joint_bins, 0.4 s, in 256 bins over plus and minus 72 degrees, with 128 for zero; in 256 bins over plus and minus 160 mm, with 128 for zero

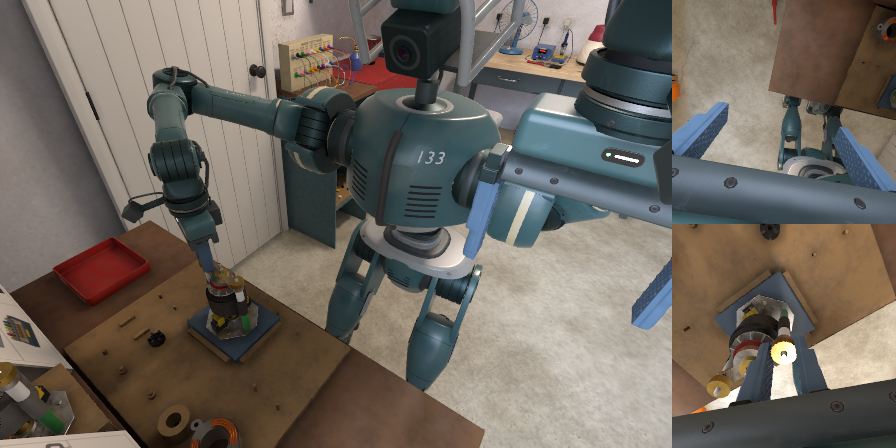R joints 116 61 -110 122 -78 87 -101, 377 -248 176, 0 0 -100, -36 -93 0, 23. L joints 156 43 -123 89 -45 109 -140, 380 258 448, 0 0 -100, 0 -100 0, 110. Torso joints 376. Base. Camera 635 229 640, -65 -45 -61, -58 82 1

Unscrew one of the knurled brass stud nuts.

126 128 131 128 128 129 63 89 128 128 128 128 128 128 128 255 128 128 128 128
